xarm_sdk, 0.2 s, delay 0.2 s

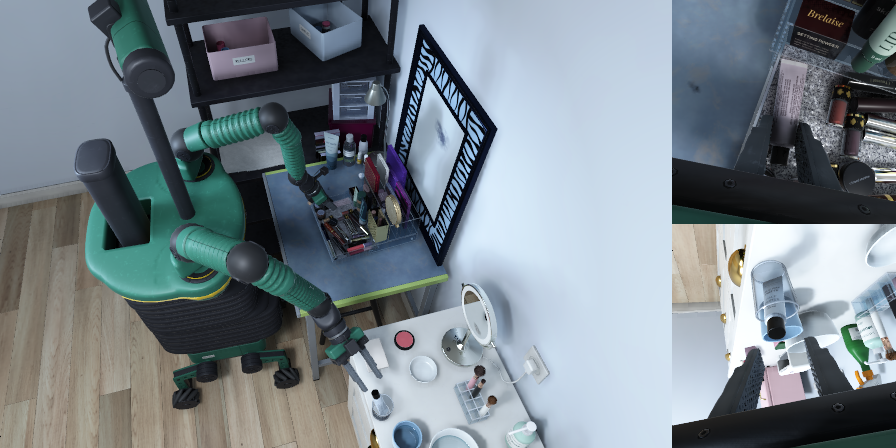R 487 -588 144, 41 -72 -56, 88 48 3, 45. L 532 191 -19, 48 11 -87, 22 -98 0, 25. Base. Camera 302 -1029 1479, 12 59 -80, 98 -20 0
right.set_servo_cartesian([486.8, -587.9, 144.4, 177.0, 55.8, 116.3])
right.set_gripper_position(344)
left.set_servo_cartesian([531.5, 191.2, -18.8, -179.8, -29.7, 12.6])
left.set_gripper_position(194)
base.move(0.0, 0.0, 0.0)

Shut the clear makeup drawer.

right.set_servo_cartesian([463.4, -513.1, 188.2, 169.1, 50.9, 103.3])
left.set_servo_cartesian([532.8, 191.0, -12.1, -179.5, -26.2, 12.4])
left.set_gripper_position(150)
base.move(0.0, 0.1, 0.0)
